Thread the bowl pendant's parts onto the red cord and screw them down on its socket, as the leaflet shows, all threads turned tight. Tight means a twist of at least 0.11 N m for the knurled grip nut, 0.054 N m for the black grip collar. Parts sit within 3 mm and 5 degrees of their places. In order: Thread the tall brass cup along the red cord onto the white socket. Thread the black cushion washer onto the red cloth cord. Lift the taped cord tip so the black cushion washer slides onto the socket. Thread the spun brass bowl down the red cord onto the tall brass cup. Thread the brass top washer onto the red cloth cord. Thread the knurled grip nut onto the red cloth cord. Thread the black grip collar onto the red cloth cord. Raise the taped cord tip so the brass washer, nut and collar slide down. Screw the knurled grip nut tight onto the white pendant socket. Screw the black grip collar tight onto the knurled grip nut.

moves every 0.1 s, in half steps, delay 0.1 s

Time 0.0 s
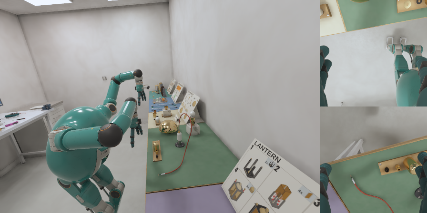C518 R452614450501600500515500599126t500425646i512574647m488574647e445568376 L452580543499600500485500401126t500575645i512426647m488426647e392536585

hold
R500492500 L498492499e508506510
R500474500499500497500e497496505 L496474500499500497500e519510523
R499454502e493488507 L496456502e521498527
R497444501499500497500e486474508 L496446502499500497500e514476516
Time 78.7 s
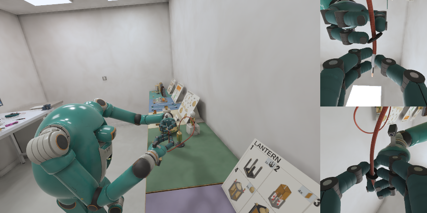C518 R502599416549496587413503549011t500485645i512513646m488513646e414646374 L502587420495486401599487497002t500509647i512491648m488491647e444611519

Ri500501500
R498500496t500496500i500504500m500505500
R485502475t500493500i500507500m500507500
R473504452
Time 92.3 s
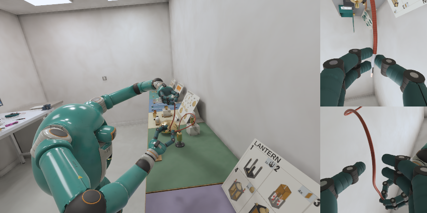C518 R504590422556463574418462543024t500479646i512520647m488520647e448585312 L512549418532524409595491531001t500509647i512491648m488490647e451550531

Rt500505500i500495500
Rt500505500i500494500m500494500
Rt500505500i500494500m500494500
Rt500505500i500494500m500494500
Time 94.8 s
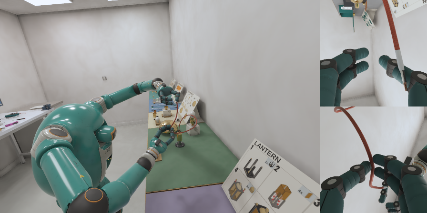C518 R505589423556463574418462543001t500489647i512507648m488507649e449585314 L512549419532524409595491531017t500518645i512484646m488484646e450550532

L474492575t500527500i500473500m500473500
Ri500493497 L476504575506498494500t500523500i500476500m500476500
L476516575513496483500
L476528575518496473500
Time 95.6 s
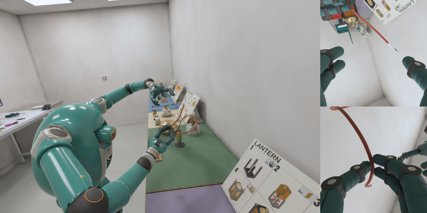C518 R505590423557463573419460543001t500489647i512507648m488507649e449586314 L501555451543529415588465532089t500554646i512448647m488447647e426553555

R506542494525516522500 L477546577522494473500
R506542494527518520500 L478544575520496471500
R504544494527518520500e494556530 L480548573520496471500
R504542496525516520500 L486548569522494471500
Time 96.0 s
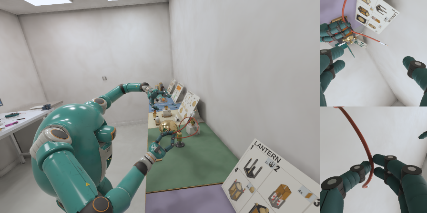C518 R507599422571460558432441542001t500489647i512507648m488507649e448599319 L497565468553532421577442528089t500554646i512448647m488447647e409553563

R506542494525516522500 L490550568522494471500
R506540494527516522500 L496552560522496471500
R504540496527516520500 L501552556522496471500
R504540496525516520500 L507554553522496473500e474510504
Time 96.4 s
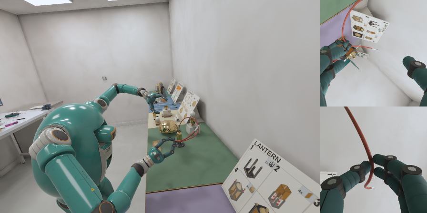C518 R508608420583462541447423536001t500489647i512507648m488507649e446610325 L495576483563530429560423520090t500554646i512448647m488447647e395551565

R506540494525516522500e488540533 L511558549520496473500e484530507
R506532494519514517500m500491496e492530528 L517560545520494471500e489554511
R502512498 L521560543520494471500
R500506500502502502500 L528564538520494473500
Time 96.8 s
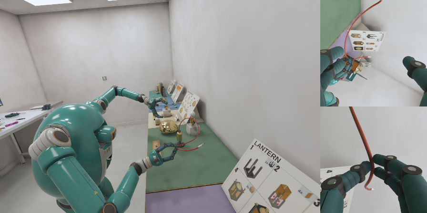C518 R510616418591468525462411526001t500489647i512507648m488507649e443619332 L498588494572526435542410510090t500554646i512448647m488447647e391558567

Rt500511496 L534562530520494473500
L537564524520496473500
L539560518520496473500
L538552508515494479500
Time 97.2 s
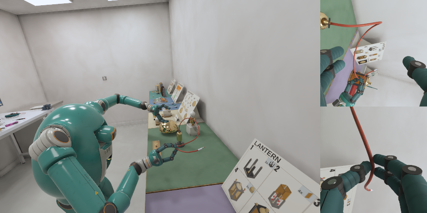C518 R510616418592469524463411526001t500489647i512507648m488507648e443620332 L505601501579519441522402498090t500554646i512448647m488447647e392578567

L536540498
L535532488502500498500
L533526480
L525518483
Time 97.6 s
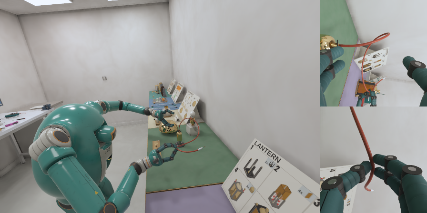C518 R510616418592469524463411526001t500489647i512507648m488507648e443620332 L513610501582515444512401492090t500554646i512448647m488447647e398591564

L512508493
hold
hold
hold
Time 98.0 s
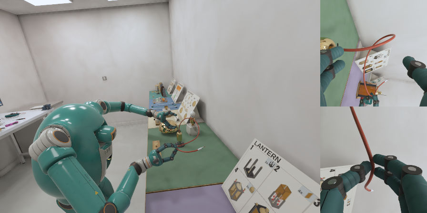C518 R510616418592469524463411526001t500489647i512507648m488507648e443620332 L517613499581515444512401491090t500554646i512448647m488447647e402593563

R500500500 L510502497500512500500
L521504491502526502500
L527506492502532502500
L525504491500530500500
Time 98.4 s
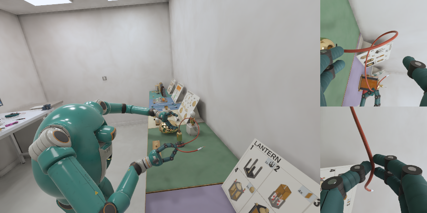C518 R510616418592469524463411526001t500489647i512507648m488507648e443620332 L519613497574516434512401489090t500554646i512448647m488447647e404597560

L512510493498518500500
L504512496500506500500
L500510500
L500508500
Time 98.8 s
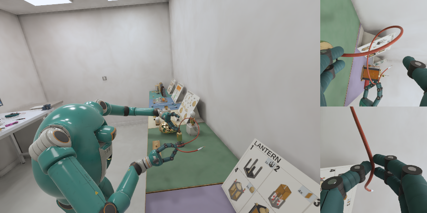C518 R510616418592469524463411526001t500489647i512507648m488507648e443620332 L522615496566516426510401488090t500554646i512448647m488447647e410603556

L500508500
L500508500
hold
hold
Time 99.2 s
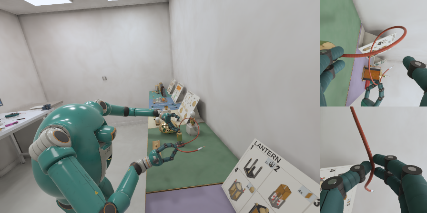C518 R510616418592469524463411526001t500489647i512507648m488507648e443620332 L522617496566516427510401488090t500554646i512448647m488447647e410604555

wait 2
R500496500504500508500 L487488515
R500492502509502517500 L474476531
R498490502511504521500 L466472538
R498492502509504521500 L461478542
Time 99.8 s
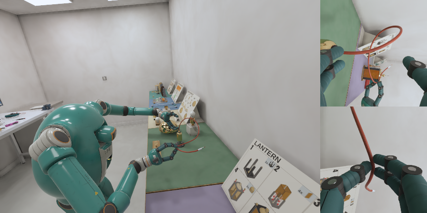C518 R510615418594474523469408523001t500489647i512507648m488507648e443620332 L519614499566516427510401488090t500554646i512448647m488447647e407602558

R500492500509504519500 L455484551500492502500
R500492500511504519500 L448490561500482502500
R498492500511504521500e508494506 L442494565500480500500
R498490502509502521500 L438496570500480500500
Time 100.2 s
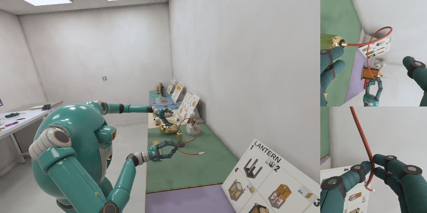C518 R510614418597487518484403516001t500489647i512507648m488507648e443621334 L510611511571517431512401489090t500554646i512448647m488447647e394597563

R502490502509502519500 L440498571500478502500
R502494500511504521500 L440500573502478502500
R500492500511504521500 L440498573502478502500
R498492500509504519500 L440498573500478502500
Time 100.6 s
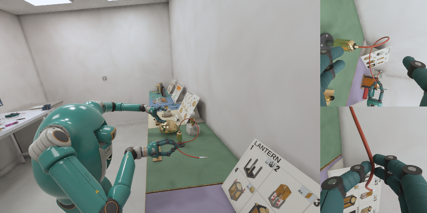C518 R510613419599501516499400509001t500489647i512507648m488507648e445620335 L496610527581518444515402490090t500554646i512448647m488447647e375592565

R500494500 L440500573500478500500
L440500571500480500500
R500500500500500502500 L444502567500480502500
R500500500 L448506561500478502500
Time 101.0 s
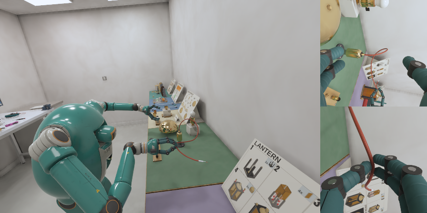C518 R510612419599508515508400505001t500489647i512507648m488507648e446620337 L483610543589519458518402492090t500554646i512448647m488447647e357589563

L455514553502478500500
L463522546502480500500
L474532537500488502500
L482540529
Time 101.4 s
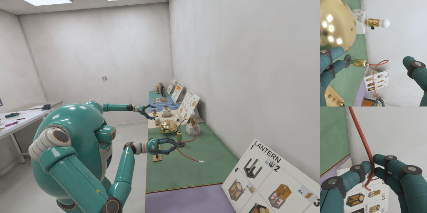C518 R510612419598509515508400505001t500489647i512507648m488507648e446620337 L473613556594521473520402494090t500554646i512448647m488447647e345589559

L491548519
L497554510
L504560502
L506564498
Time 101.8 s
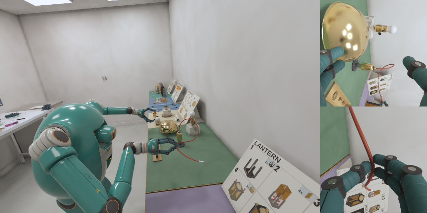C518 R510612419599509515508400505001t500489647i512507648m488507648e446620337 L471623560594521475521402495090t500554646i512448647m488447647e345597556

L508566498
L508562498e517538487
L504536498
L500512500
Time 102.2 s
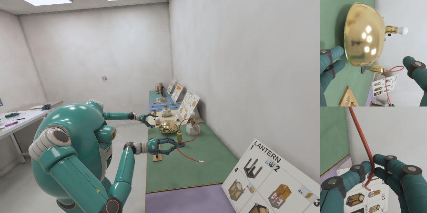C518 R510612419599509515508400505001t500489647i512507648m488507648e446620337 L473637560594521475520402495090t500554646i512448647m488447647e348608552

hold
hold
L512508497
L526516494500498500500
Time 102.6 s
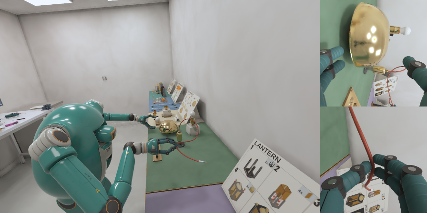C518 R510612419599509515508400505001t500489647i512507648m488507648e446620337 L473638560594521475520402495090t500554646i512448647m488447647e348608552

L532518494502498498500
L534516494
L537510492
L539506490
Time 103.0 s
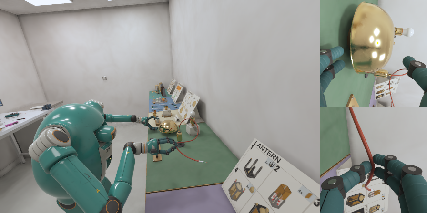C518 R510612419599509515508400505001t500489647i512507648m488507648e446620337 L479642558595520476520402494090t500554646i512448647m488447647e354612552

L543504489
L541502490
L524494493
L506484498
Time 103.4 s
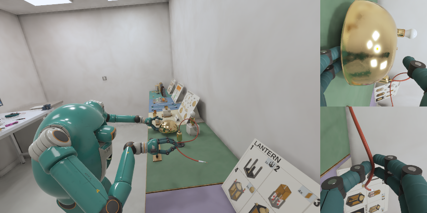C518 R510612419599509515508400505001t500489647i512507648m488507648e446620337 L488643556595520476520402494090t500554646i512448647m488447647e362614553

L486476503497500490500
L474474506493500480500
L470472506493500476500
L472470506493500476500
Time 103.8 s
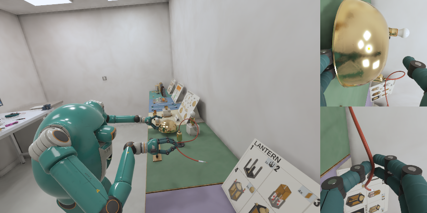C518 R510612419599509515508400505001t500489647i512507648m488507648e446620337 L486638557596513475513401497090t500554646i512447646m488447647e359617550

L474470506494500474500
L478472507495500476500t500499500i500501500m500501500
L488482503497500486500
Lt500496500i500504500m500504500
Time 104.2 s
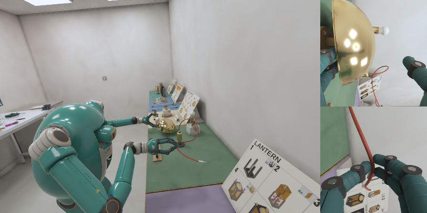C518 R510612419599509515508400505001t500489647i512507648m488507648e446620337 L480631558597494475494400501090t500554646i512447646m488447647e357626541

L500502500498500498500t500495500i500503500m500502500
L500504500t500492500i500505500m500505500
L502504500500500498500t500490500i500507501m500507501
L502502500500500498500t500494500i500505500m500505500
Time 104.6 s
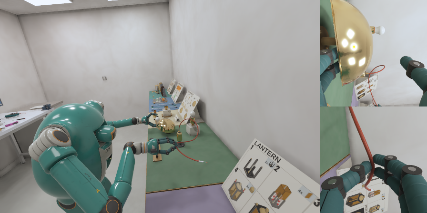C518 R510612419599509515508400505001t500489647i512507648m488507648e446620337 L480631558597491475491400503082t500549646i512450646m488449647e357628540

L500504500500500498500t500495500i500505500m500505500
L500504500500500498500t500499500i500501500m500501500
L500504500498500498500t500498500i500502500m500502500
L500502500498500498500t500501500i500500501m500499500
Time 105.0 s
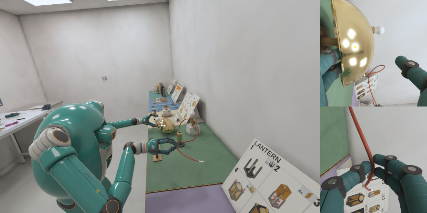C518 R510612419599509515508400505001t500489647i512507648m488507648e446620337 L480632558596489475490401502070t500542646i512455647m488454647e358629539

L502502500500500498500t500498500i500502500m500502500
L502502498500500498500t500501500i500499500m500499500
L502504498500500498500t500499500i500502500m500502500
L500504500500500498500t500502500i500499500m500499500
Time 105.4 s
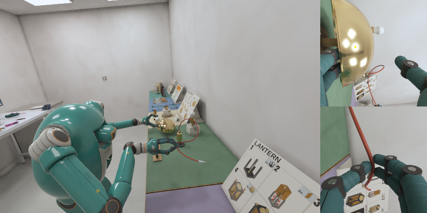C518 R510612419599509515508400505001t500489647i512507648m488507648e446620337 L480632558596488475488401503070t500541646i512455647m488454647e359630537

L500502500498500498500t500499500i500502500m500502500
L502502500498500498500t500501500i500499500m500499500
L502504500500500498500t500498500i500501500m500502500
L502504500500500498500t500501500i500499500m500499500
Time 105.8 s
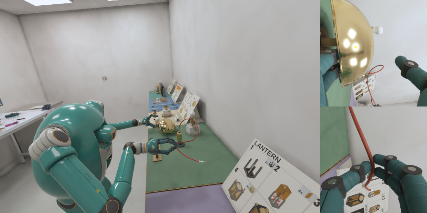C518 R510612419599509515508400505001t500489647i512507648m488507648e446620337 L481633558596486476486401504070t500542646i512455647m488454647e360631536

L500502498500500498500t500499500i500502500m500502500
L500502498500500498500t500502500i500499500m500499500
L502502500498500498500t500499500i500502500m500502500
L502504500498500496500t500501500i500499500m500499500
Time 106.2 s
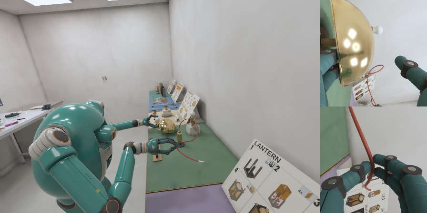C518 R510612419599509515508400505001t500489647i512507648m488507648e446620337 L481634558596484476485401504070t500542646i512455647m488454647e361632535

Lt500498500i500502500m500502500
L502504500t500501500i500499500m500499500
L502504500500500498500t500499500i500502500m500502500
Lt500498500
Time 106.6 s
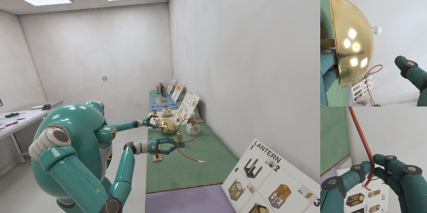C518 R510612419599509515508400505001t500489647i512507648m488507648e446620337 L481634558595482476483402504070t500541646i512455647m488454647e362634534

Lt500489498i500511499m500511499
Li500511499m500511499
L502500500t500493499i500508499m500508499
Lt500497500i500504500m500505500
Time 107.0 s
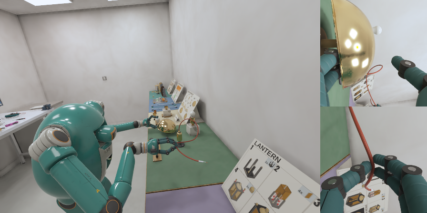C518 R510612419599509515508400505001t500489647i512507648m488507648e446620337 L481635558595481476482402504055t500534644i512462646m488461646e362634534

Lt500498500i500502500
Lt500491499i500509499m500509499
Lt500491499i500510499m500509499
Lt500492499i500509499m500509499
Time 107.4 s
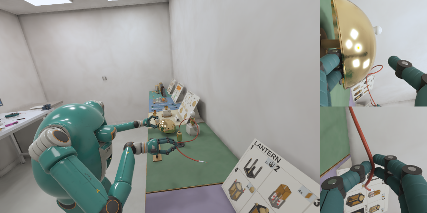C518 R510612419599509515508400505001t500489647i512507648m488507648e446620337 L482635558595482476482402504046t500529644i512467646m488466646e363634534

Lt500493499i500508499m500508499
Lt500494499i500507500m500507500
Lt500494499i500507499m500506499
Lt500495500i500506500m500506500
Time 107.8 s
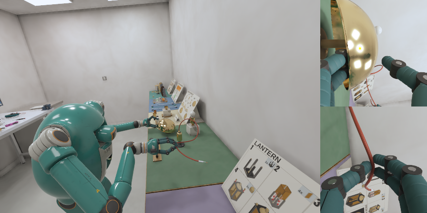C518 R510612419599509515508400505001t500489647i512507648m488507648e446620337 L482635558595482476482402504026t500520643i512477645m488476645e363634534

Lt500495500i500505500m500505500
Lt500496500i500505500m500505500
Lt500495499i500505499m500505499
Lt500496499i500505499m500505499
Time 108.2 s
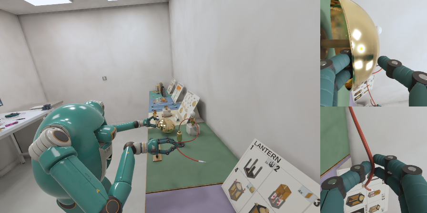C518 R510612419599509515508400505001t500489647i512507648m488507648e446620337 L482635558595482476482402504015t500514643i512482645m488482645e363634534

Lt500496499i500505499m500505499
Lm500504500
Lt500497500i500504500m500504500
hold
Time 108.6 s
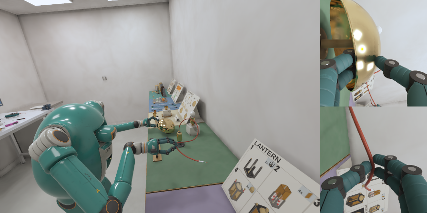C518 R510612419599509515508400505001t500489647i512507648m488507648e446620337 L482635558595482476482402504006t500510642i512487644m488486644e363634534

Lt500497500i500503500m500503500
Lt500496499i500504499m500504499
hold
Lt500496499i500505499m500505499
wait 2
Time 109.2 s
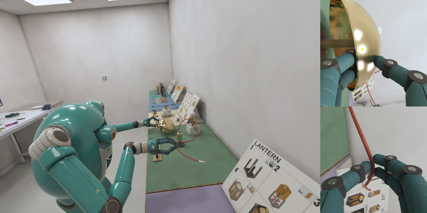C518 R510612419599509515508400505001t500489647i512507648m488507648e446620337 L482635558595481476482402504003t500508642i512489645m488488645e363634534

Lt500494498
L502492498i500505499
L506476496
L510464497500500500500i500506498m500505499
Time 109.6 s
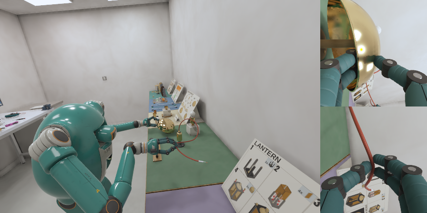C518 R510612419599509515508400505001t500489647i512507648m488507648e446620337 L482633558595481476482402504002t500508643i512489645m488489645e363634534

L514462497t500495498m500506498
L520464495t500495498
L527462492i500507498m500507498
L533466490
